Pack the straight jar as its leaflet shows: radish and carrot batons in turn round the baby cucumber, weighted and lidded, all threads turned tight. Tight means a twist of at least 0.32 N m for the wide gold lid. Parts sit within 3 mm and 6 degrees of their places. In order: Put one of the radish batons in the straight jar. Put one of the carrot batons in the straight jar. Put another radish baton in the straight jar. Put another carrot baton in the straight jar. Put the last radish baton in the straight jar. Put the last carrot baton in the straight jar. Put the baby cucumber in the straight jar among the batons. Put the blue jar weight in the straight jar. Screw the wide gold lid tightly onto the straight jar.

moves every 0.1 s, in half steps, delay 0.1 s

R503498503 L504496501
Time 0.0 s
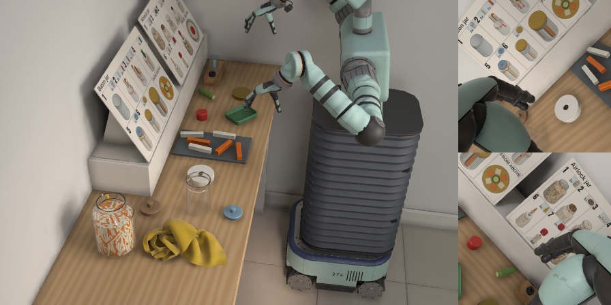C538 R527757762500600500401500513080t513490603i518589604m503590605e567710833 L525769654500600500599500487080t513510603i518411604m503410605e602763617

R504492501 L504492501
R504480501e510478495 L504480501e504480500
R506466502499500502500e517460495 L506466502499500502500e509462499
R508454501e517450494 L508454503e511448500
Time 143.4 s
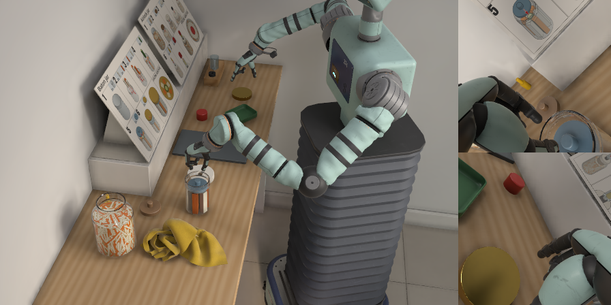C538 R514826794498600499406498465061t512489603i513590603m505537563e601749799 L474800617502600502599499484014t513479605i513442606m506464562e558781579

Rt499486492i504515491m498534533
Rt498483488i504514490m498563528
Rt499487490i503513490m499563513
Rt501493494
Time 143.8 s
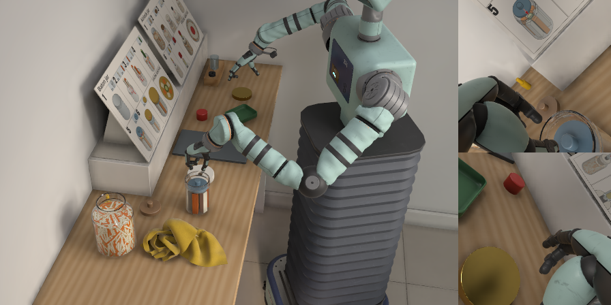C538 R514826794498600499406498465080t511472592i517606593m503591598e601749799 L474800617502600502599499484014t513479605i513442606m506464562e558781579

Rt502497496m500520493
Rt501499498
Rt500501501i501497502m500499502
R501504492t500507506i501491507m500491507
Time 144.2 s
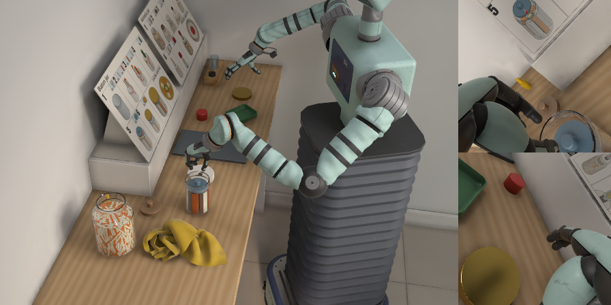C538 R514826794498600499406498465080t513469590i517610590m503609592e601749799 L474800617502600502599499484014t513479605i513442606m506464562e558781579

R501514485t500511509i500488509m500488509
R499522478t500511508i500489508m500490507
R499530474i500495504m500495504
R499532478i500496503m500497502
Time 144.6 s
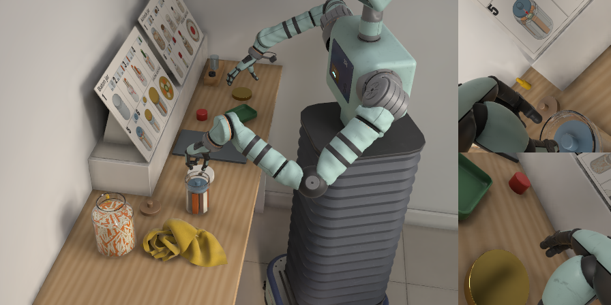C538 R514831790498600499406498465080t513481599i518598599m503597601e599753798 L474800617502600502599499484014t513479605i513442606m506464562e558781579

R498530482499500502500t500499500i500498500m500499500
R500526489t500495496i500497501m500498500
R504524495t500498498i500499500m501500500
R503518497t500503501i500502499m500501500
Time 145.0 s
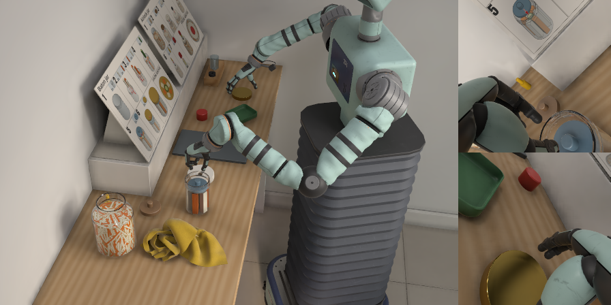C538 R513838788498600499406497465080t513479598i518595600m503596602e598757796 L474800617502600502599499484014t513479605i513442606m506464562e558781579

R503512499t500502501i500501499m500501500
Rt500500501i500501500
R501498498t500501501i500501500m500499500
Rt500501500
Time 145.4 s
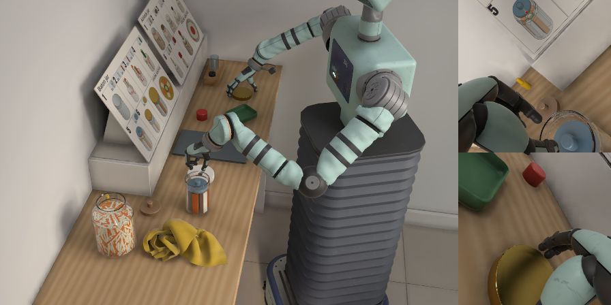C538 R513841788498600499406497465080t513481599i518597600m503596602e598760795 L474800617502600502599499484014t513479605i513442606m506464562e558781579

Rt500502501
Rt500502501i500498501
R503498499t500504503i500495503m500496503
Rt500505502i500495503
R503496499502500501500t500506503i500495503m500496503
R503496499t500507503i500494503m500494502
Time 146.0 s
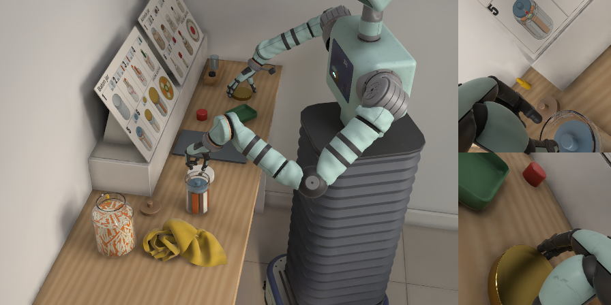C538 R513841788498600499406497465080t513486602i518593602m503592604e598760795 L474800617502600502599499484014t513479605i513442606m506464562e558781579

Ri500494502m500494501
Rt500505502i500495502m500494501
Rt500499500i500501500m500495500
Ri500502499m500495500
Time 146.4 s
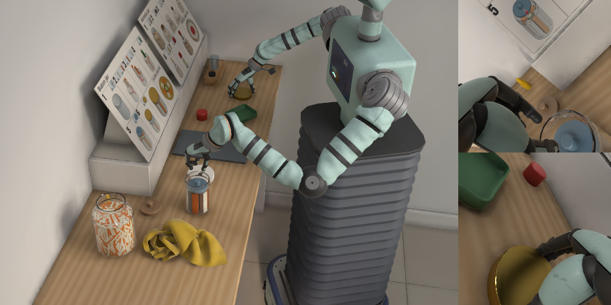C538 R513841788497600500406497465080t512489603i518589604m503586605e598760795 L474800617502600502599499484014t513479605i513442606m506464562e558781579

Rt500502501i500501500m500501500
Rt500505502i500499501
hold
hold
Rt500503501m500499500
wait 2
R503488499
R503474499
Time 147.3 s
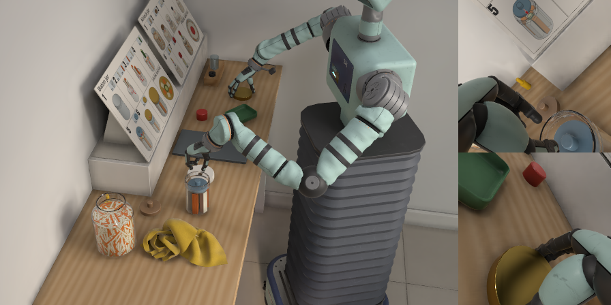C538 R513840788497600500406497465080t512490603i518588604m503586605e598760796 L474800617502600502599499484014t513479605i513442606m506464562e558781579

R501460498500500500500
R501448498
R503434499
R503424499
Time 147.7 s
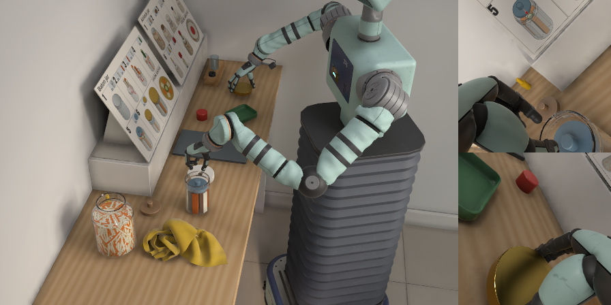C538 R513831788497600500406498465080t512490603i518588605m503586605e599750799 L474800617502600502599499484014t513479605i513442606m506464562e558781579

R501422498498500499500
R501424496
R501438496
R501454498
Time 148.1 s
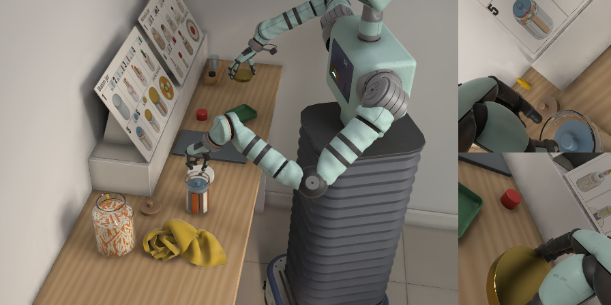C538 R513815788498600499406498465080t512490603i518588605m503586605e601739801 L474800617502600502599499484014t513479605i513442606m506464562e558781579

R503474499
hold
hold
hold
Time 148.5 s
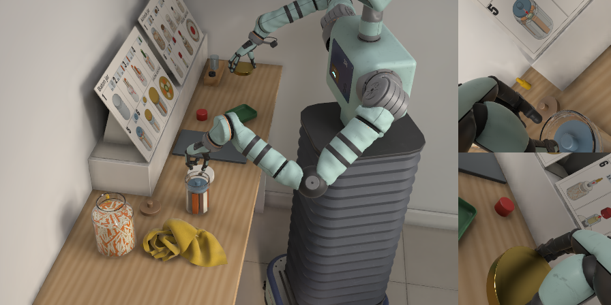C538 R513811788498600499406498465080t512490603i518588605m503586605e601737801 L474800617502600502599499484014t513479605i513442606m506464562e558781579

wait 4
B502502502
B507509506
R501496496 B513520513
B520529519
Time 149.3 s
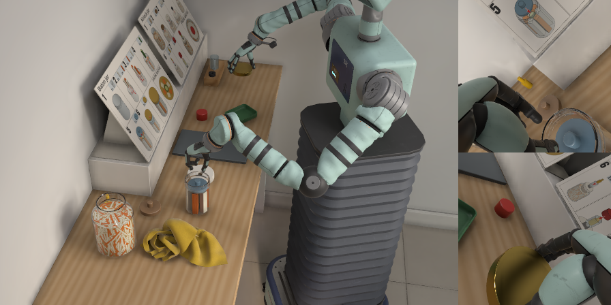C538 R511811785498600498407497464080t512490603i518588605m503586605e596737796 L474800614501600501599499485014t513479605i513442606m506464562e557781573

B526538525
B530545529
B533549532
B535551534
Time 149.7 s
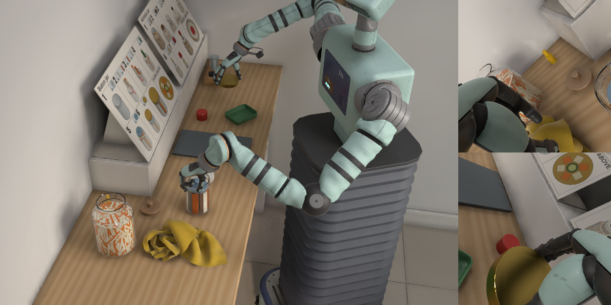C538 R493811755498600499410498456080t512490603i518588605m503586605e577737773 L470800582501600502600499493014t513479605i513442606m506464562e557781548

B535551534
B533550533
B531546530
B527539526
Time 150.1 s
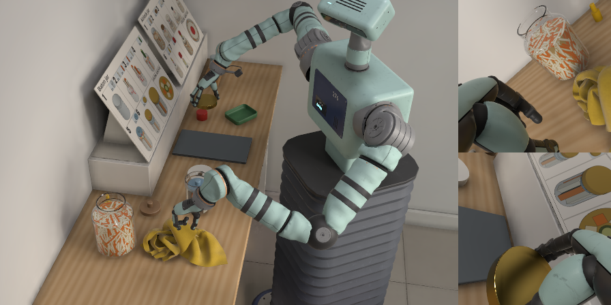C538 R474811719498600499415498447080t512490603i518588605m503586605e556737746 L469800544501600502600499503014t513479605i513442606m506464562e559781520

B521531521
B515522515
B508511508
hold
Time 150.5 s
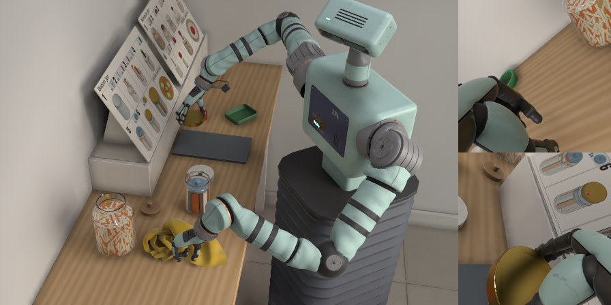C538 R466810696498600499418498442080t512490603i518588605m503586605e548737732 L471801522501600503600499509014t513479605i513442606m506464562e562781507

hold
hold
hold
hold
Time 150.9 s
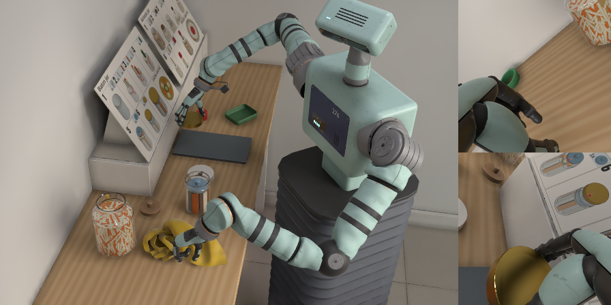C538 R466811699498600498418497442080t512490603i518588605m503586605e547737732 L471800524501600502600499509014t513479605i513442606m506464562e561781507

hold
hold
hold
hold
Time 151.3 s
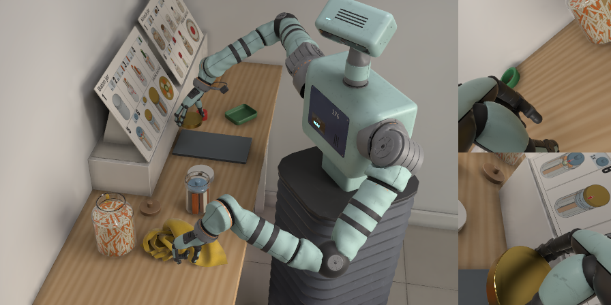C538 R465811697498600499418498442080t512490603i518588605m503586605e547737732 L471800522501600502600499509014t513479605i513442606m506464562e561781507

R504494495500490500500
R505488487500476500500
R507484481500464500500
R507482475500452500500
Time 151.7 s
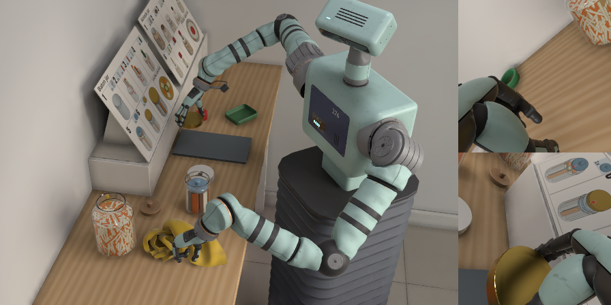C538 R466810696498600498426498433080t512490603i518588605m503586605e547740732 L471800523501600502600499509014t513479605i513442606m506464562e561781507

R509480471500444500500
R510478467500440500500 L503498499
R511480466500438500500
R511482459500438500500
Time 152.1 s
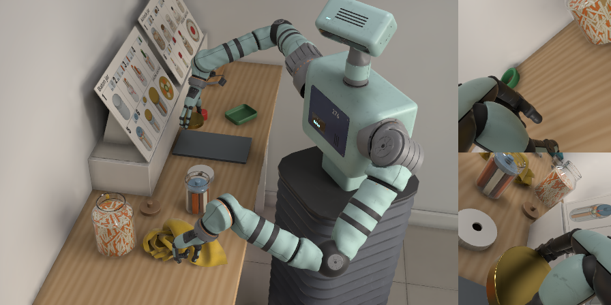C538 R468806689499600498461498408080t512490603i518588605m503586605e541743731 L471800523501600502600499509014t513479605i513442606m506464562e561781507

R512482455501438498500
R513482454501440498500
R514484452498440499500
R514484452500438500500
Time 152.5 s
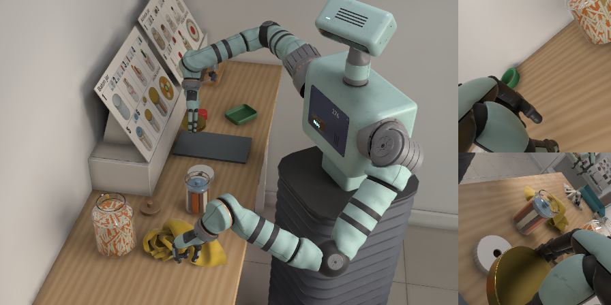C538 R470803680500600498508498400080t512490603i518588605m503586605e530743728 L471800523501600502600499509014t513479605i513442606m506464562e561781507

R516486451500438500500
R515486448501440498500
R516488446501440498500
R516488444500440500500
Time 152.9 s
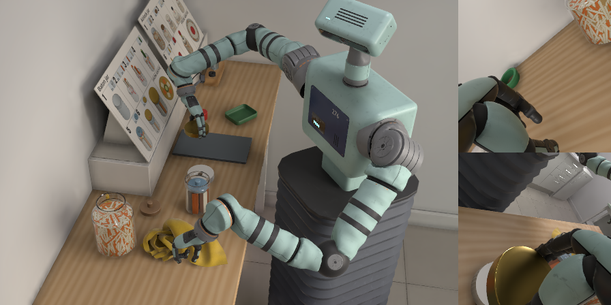C538 R473801669502600498553498415080t512490603i518588605m503586605e517744722 L471800523501600502600499509014t513479605i513442606m506464562e562781507

R515488442498440499500
R514490444498438499500
R516492444500438500500
R517492442500440500500
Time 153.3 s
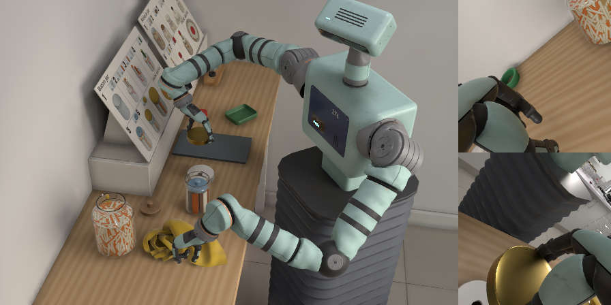C538 R476799656503600499586497449080t512490603i518588605m503586605e504749712 L471800523501600502600499509014t513479605i513442606m506464562e562781507

R517492442500440500500
R516492444500440500500
R514492445500440500500
R514492445499440502500e446484438
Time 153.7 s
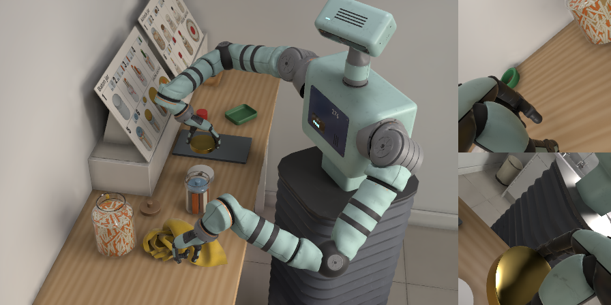C538 R479799644503600500600497494080t512490603i518588605m503586605e493751699 L471800523501600502600499509014t513479605i513442606m506464562e562781507

R516494446499440502500e445466435
R516494451500440500500e450466433
R515494452498440499500e455468430
R515494454498440499500e461466428
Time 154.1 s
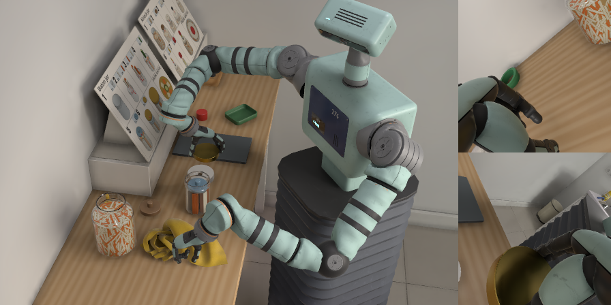C538 R481798632502600501591497541080t512490603i518588605m503586605e482744685 L471800523501600502600499509014t513479605i513442606m506464562e562781507

R514496456500440500500e466466425
R513496458500440500500e471464428
R512496462500440500500e477464430
R511496466500440500500e482464434
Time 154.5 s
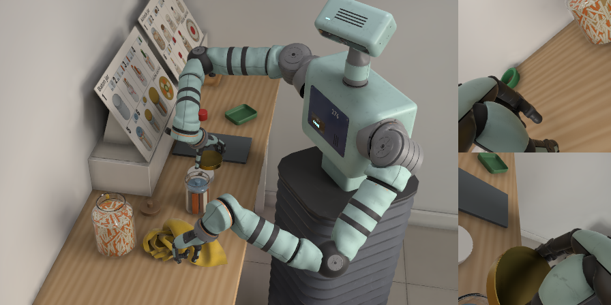C538 R484798623502600502563497578080t512490603i518588605m503586605e475736669 L471800523501600502600499509014t513479605i513442606m506464562e562781507

R509496471500442500500e487466442
R508496477500448500500e493474450
R506496483499460502500e497488469
R504496489497474501500e499498480
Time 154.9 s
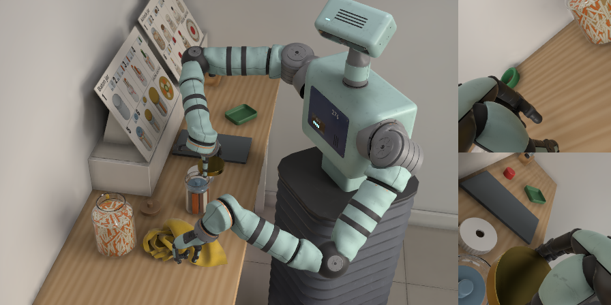C538 R485798617501600503525497597080t512490603i518588605m503586605e473730658 L471800523501600502600499509014t513479605i513442606m506464562e562781507

R504496495498486499500
R503498499500496500500
hold
hold
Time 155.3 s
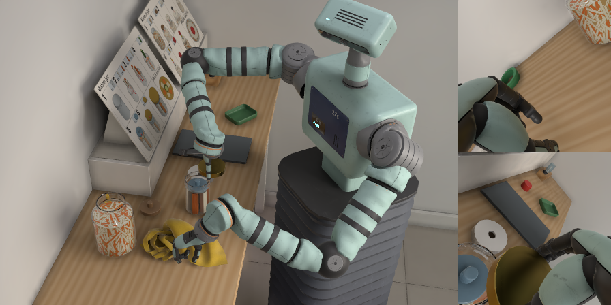C538 R486798615501600503516497599080t512490603i518588605m503586605e473730657 L471800523501600502600499509014t513479605i513442606m506464562e562781507

hold
hold
L500498504502500501500
L495506524507498505500e499500504
L487518557517494511500e502506507
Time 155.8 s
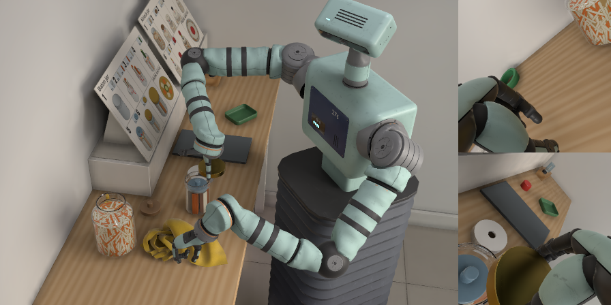C538 R486798615500600503516497599080t512490603i518588605m503586605e473730657 L470801525500600505599500510014t513479605i513442606m506464562e562781507

L482530594532490516500e503512514
L486540625546490519500e506518517
L493544651559492520500e509520521
L509542667566494518500e511522523
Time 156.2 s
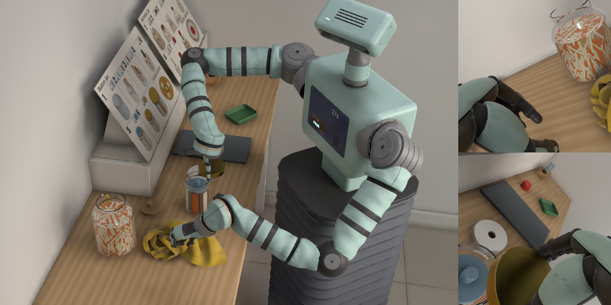C538 R486798615500600503516497599080t512490603i518588605m503586605e473730657 L466810552486592536598508519014t513479605i513442606m506464562e563785511

L527532668570498513500e513522522
L542522656571504509500e514522520
L551514632564506505500e512516515
L551508600551508500500e508512512
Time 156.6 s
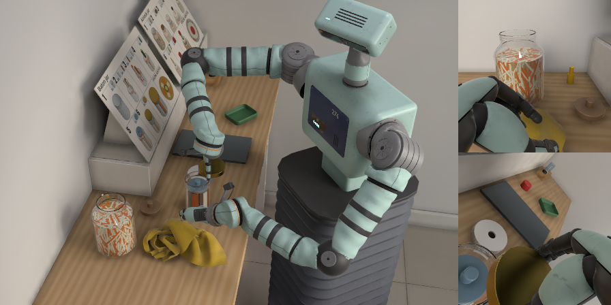C538 R486798616501600503516497599080t512490603i518588605m503586605e473730657 L473815587481563575598504522014t513479605i513442606m506464562e565789516

L538502563535508498500e506506507
L521498531518504498500
hold
hold
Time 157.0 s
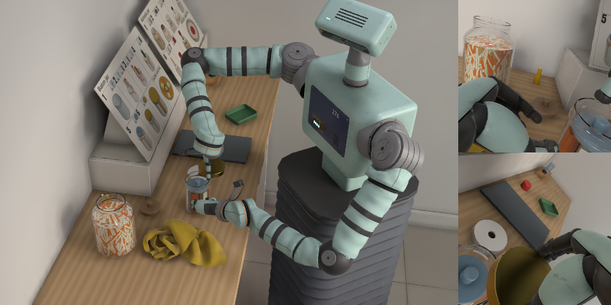C538 R485798616500600503516497599080t512490603i518588605m503586605e473730657 L478815596484550585598500519014t513479605i513442606m506464562e566791517

L503498499
Lt499502500i500497500m500499502
Lt499515501i500482499m499496512
Lt499533497i500463493m497474531
Lt499542490i504457487m498449532
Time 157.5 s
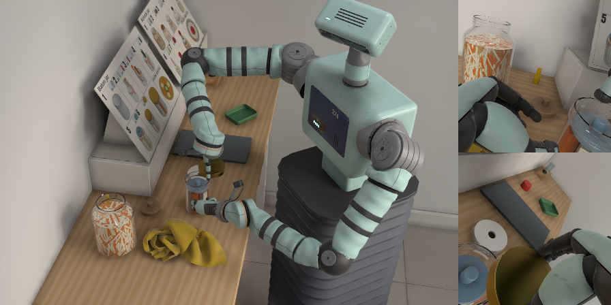C538 R486798616500600503516497599080t512490603i518588605m503586605e473730657 L478815596484550585598500519027t512487606i513432606m505462569e566791517

Lt499536486i505465485m499437518
Lt500523487m500447499
Lt501511491
hold
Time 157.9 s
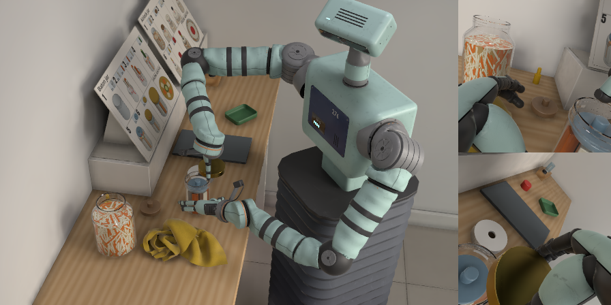C538 R485798616500600503516497599080t512490603i518588605m503586605e473730657 L478815596484550585598500519080t512528593i517391591m503396595e566791517

Li500502501m500498499
L502500507t500494505i500508506m500507506
L499508519t500489509i500513509m500512509
L496516533t500489508
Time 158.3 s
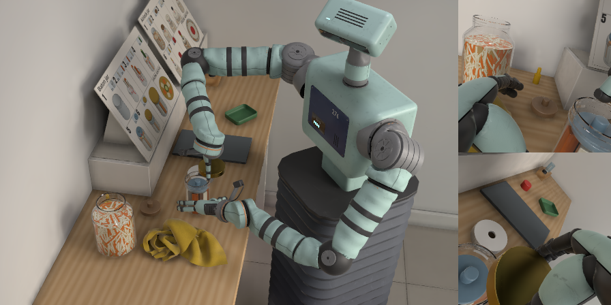C538 R486798615500600503516497599080t512490603i518588605m503586605e473730657 L478816597484550585598500519080t513528592i518395594m503394595e566791519

L495522543501500503500i500505504
L493522547t500499501i500501500m500501500
L494520545t500495502i500508503m500505501
L497520537t500503498i500501501m500501501
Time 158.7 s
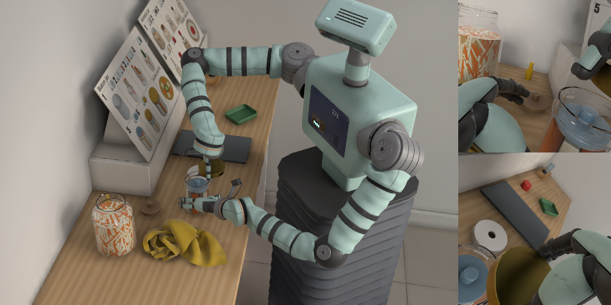C538 R485798616500600503516497599080t512490603i518588605m503586605e473730657 L476821606484550585598501518080t513519599i518403599m503402600e564794529

L496518533t500499500
L497516531t500494503i500502501m500502501
L498514529t500482506i500511504m500507502
L499510525t500500499i500501500m501500500
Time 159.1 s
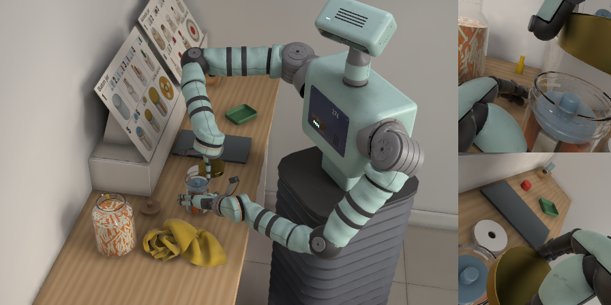C538 R485798616500600503516497599080t512490603i518588605m503586605e473730657 L475825613484550585598501519080t513517599i518404600m503403601e563795535

L499508519t500506497i500495498m500497499
L500504511
hold
R503496499
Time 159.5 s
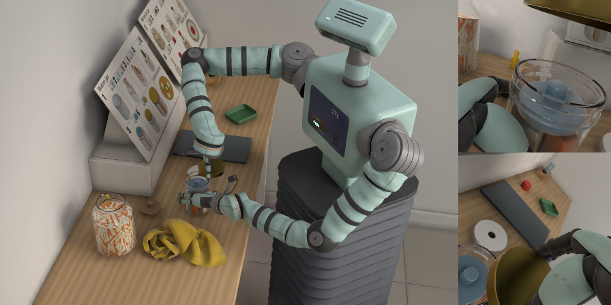C538 R485798616501600503516497599080t512490603i518588605m503586605e473730657 L474828618484550585598500519080t513517599i518404600m503403601e562795540

Li500501500
Lt500495503i500505503m500504503
L502498501
Li500504503m500505503
Li500506503m500506502
